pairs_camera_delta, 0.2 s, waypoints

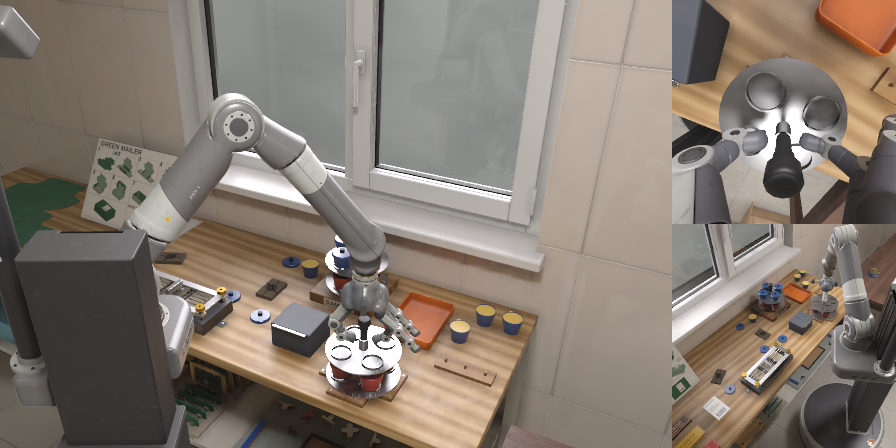R 68 284 1540, 1 88 47, 99 4 -9, 38, tips 0 -32 158, 30 124 158, 0 29 160, -30 124 157. Base. Camera 1098, 0 -88 -48

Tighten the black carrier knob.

position x=+0 y=-14 z=-8 rotation rx=+0.1 ry=-0.2 rz=+0.0 grip=+1 thumb thumb_x=+0 thumb_y=+1 thumb_z=+1 index index_x=+0 index_y=+0 index_z=+0 middle middle_x=+0 middle_y=+0 middle_z=+0 ring ring_x=+0 ring_y=+0 ring_z=+0 | base forward=+0 left=+0 turn_left=+0.0
